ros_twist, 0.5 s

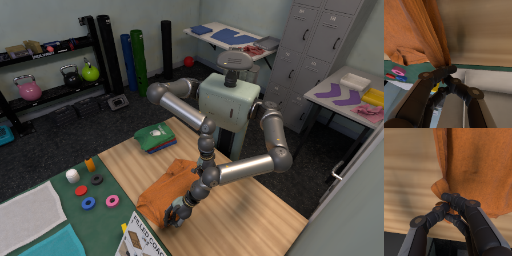R 447 86 907, 3 12 -99, -24 -96 -12, 0, tips 0 -5 144, 23 -3 144, 0 11 149, -23 -2 144. L 724 44 889, 40 -38 -84, 50 85 -14, 0, tips 0 0 142, 23 8 143, 0 -15 151, -23 8 143. Base. Camera 1074 320 1824, -66 -35 -66, -50 87 3

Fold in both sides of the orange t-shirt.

right_twist: {linear: {x: -0.016, y: -0.072, z: -0.003}, angular: {x: 0.13, y: -0.02, z: 0.17}}
right_gripper: {position: 0.000}
right_thumb: {thumb_x: 0.000, thumb_y: 0.000, thumb_z: 0.000}
right_index: {index_x: 0.000, index_y: 0.000, index_z: 0.000}
right_middle: {middle_x: 0.000, middle_y: 0.000, middle_z: 0.000}
right_ring: {ring_x: 0.000, ring_y: 0.000, ring_z: 0.000}
left_twist: {linear: {x: -0.009, y: -0.049, z: 0.006}, angular: {x: 0.19, y: 0.12, z: 0.16}}
left_gripper: {position: 0.000}
left_thumb: {thumb_x: 0.000, thumb_y: 0.000, thumb_z: 0.000}
left_index: {index_x: 0.000, index_y: 0.000, index_z: 0.000}
left_middle: {middle_x: 0.000, middle_y: 0.000, middle_z: 0.000}
left_ring: {ring_x: 0.000, ring_y: 0.000, ring_z: 0.000}
cmd_vel: {linear: {x: 0.000, y: 0.000}, angular: {z: 0.000}}
